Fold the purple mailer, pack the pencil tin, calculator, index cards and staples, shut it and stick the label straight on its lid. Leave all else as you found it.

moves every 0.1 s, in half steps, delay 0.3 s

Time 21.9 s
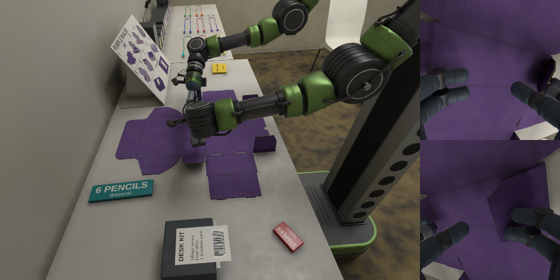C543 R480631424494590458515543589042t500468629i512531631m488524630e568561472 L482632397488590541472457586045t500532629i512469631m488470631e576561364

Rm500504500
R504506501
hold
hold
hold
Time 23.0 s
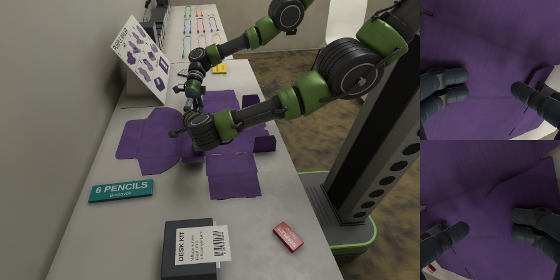C543 R479638423494589454523546586045t500468629i512530630m488531630e564559472 L481638399487588546464453581045t500532629i512469631m488469631e572559364

R509438531535472513500i500499500 L514440474465526509500
R508442544536472512500m500499500 L514442457462528507500
R505446556536472512500m500497499 L514448444462530507500
R509456565538476512500 L517456436460524506500
R514466567537482514500m500497499 L522466437460520508500
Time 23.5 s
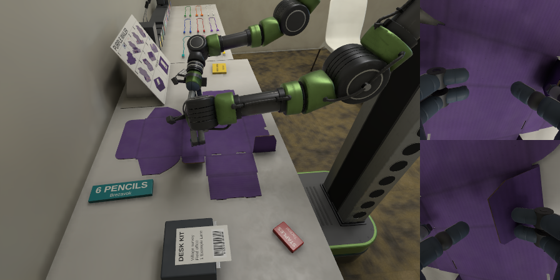C543 R480629426493594468508532594048t500468629i512531631m488535632e569562471 L482629395488594531477467592045t500532629i512469631m488469631e578562365

R516484556535490515500 L524484449463510509500
R517502541531496514500 L524502461469504509500
R513514523 L516514479479500508500
R507518512513500506500 L509520488487500505500
R501514504
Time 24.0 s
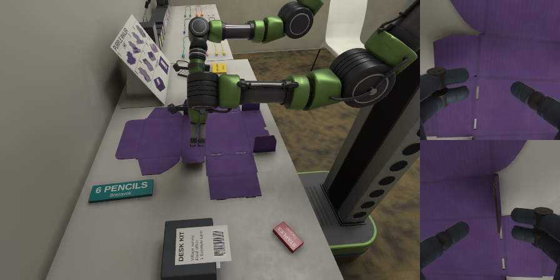C543 R482622439486599491493508599046t500468629i512531631m488531631e574565472 L486622383485599507492492599045t500532629i512469631m488469631e582565365

hold
hold
L503500501
hold
hold
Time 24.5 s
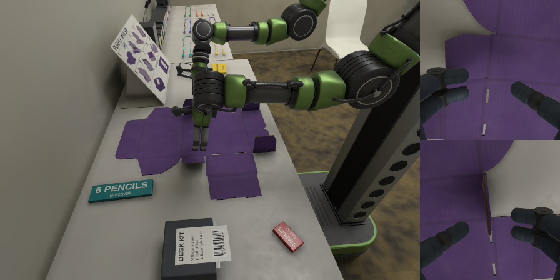C543 R482625441483598499493500600046t500468629i512531631m488531631e577567471 L487625381482598499492499600045t500532629i512469631m488469631e585567366

hold
hold
R503498501 L503498501
R504498501 L504496501
hold
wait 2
